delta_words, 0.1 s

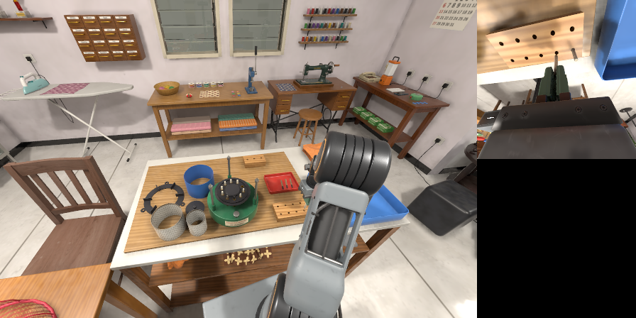R 293 623 475, 0 100 0, 98 0 17, 6. Base. Camera 744, 0 64 76, 100 0 0

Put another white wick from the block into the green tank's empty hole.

R up 8 tipaway 0 close 6 B500500500
